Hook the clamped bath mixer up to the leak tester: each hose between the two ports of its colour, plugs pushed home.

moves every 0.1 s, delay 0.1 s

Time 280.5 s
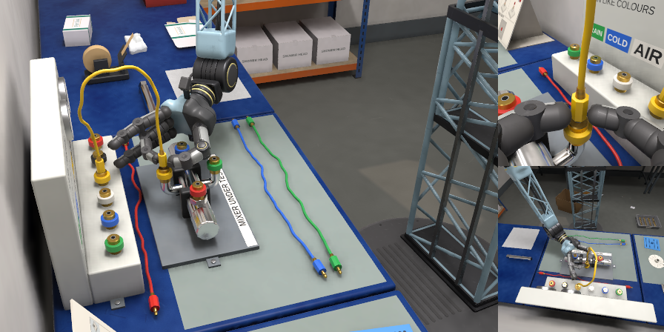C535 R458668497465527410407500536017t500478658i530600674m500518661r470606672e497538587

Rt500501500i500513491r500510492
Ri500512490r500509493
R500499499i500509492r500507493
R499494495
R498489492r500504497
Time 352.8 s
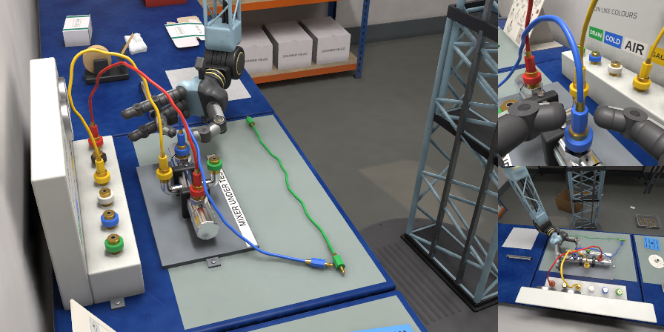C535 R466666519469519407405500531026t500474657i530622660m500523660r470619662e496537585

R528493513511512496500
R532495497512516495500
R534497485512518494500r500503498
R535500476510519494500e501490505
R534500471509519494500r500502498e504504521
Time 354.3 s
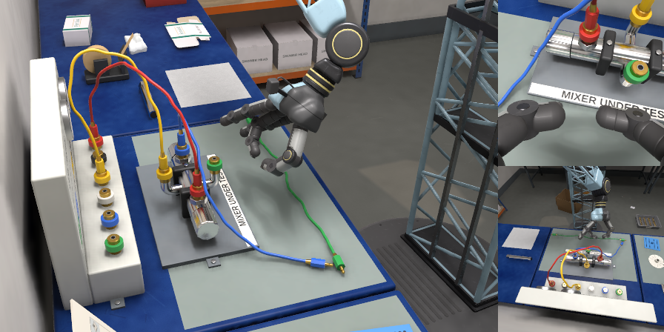C535 R507667493443578474457499590028t500473658i530625657m500524660r470625657e494526567

R514503475508511481500
R514504475507510480500
R513504475507510479500e504486474
R513505475506510479500e502498485
R513505475505510479500e501508490
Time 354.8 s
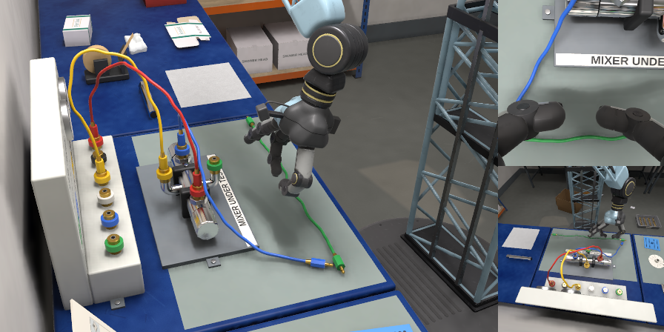C535 R518669478474596496476498597028t500473658i530625657m500524660r470625657e496518549

R512507474504510479500e500513492
R513509472503511479500e500520492
R514512471502511480500e499531495
R514515473501511482500
R513519477501510485500
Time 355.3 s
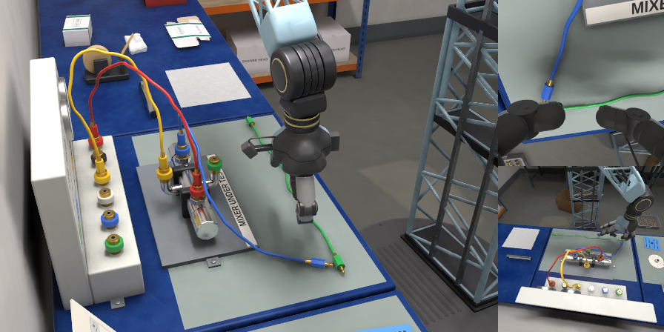C535 R526673465507600503493497600028t500473658i530625657m500524660r470625657e496527546

R512525479500509487500
R509528484500507491500
R505527491499504495500
R502520496
hold
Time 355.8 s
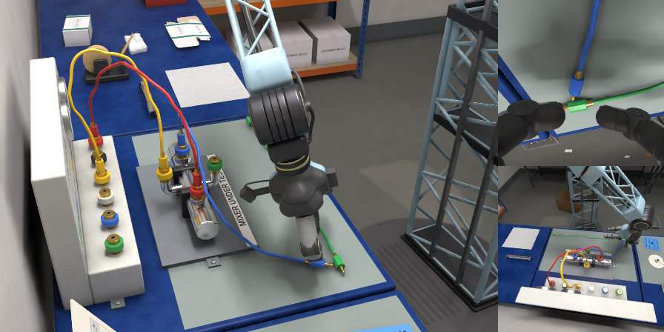C535 R532685455527596502506496600028t500473658i530625657m500524660r470625657e497546543

R500502500500500500500
hold
hold
R499503500
R500507500
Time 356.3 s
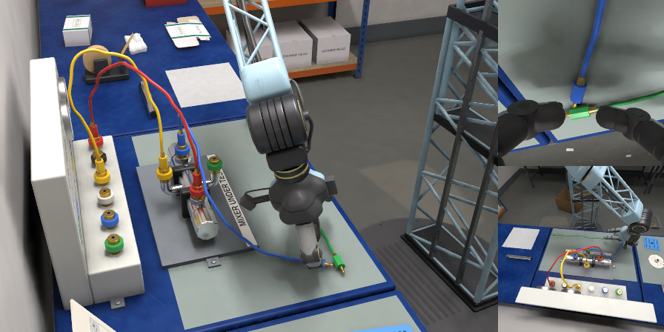C535 R532688455528596502506496600028t500473658i530625657m500524660r470625657e498548543

R500511500
R501512501
R500513501
R500513501
R500512500
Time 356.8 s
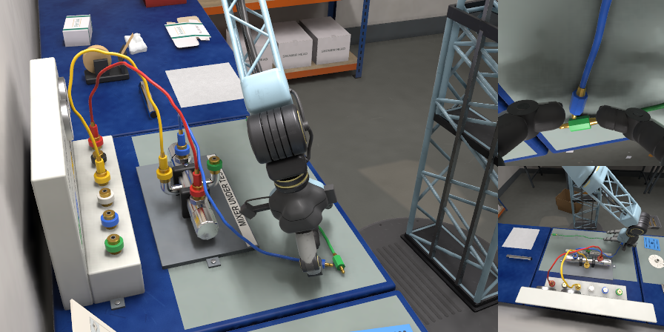C535 R532693455528596502506496600028t500473658i530625657m500524660r470625657e498552542

R500510500
R500507500
R500504500
hold
hold
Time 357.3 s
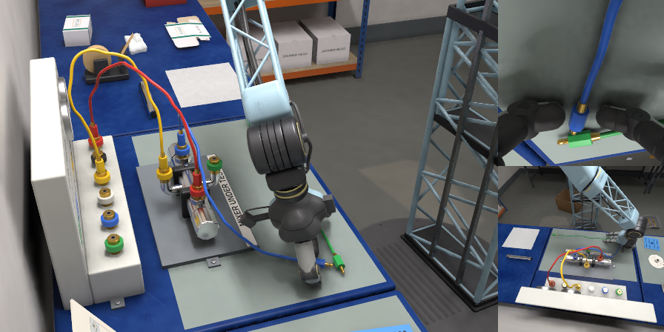C535 R532698455528596502506496600028t500473658i530625657m500524660r470625657e499556541

R500502501
R500503501
R500503501500501500500
Rt500500501
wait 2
Rt500502501m500497500
Rt500504501m500495500
hold
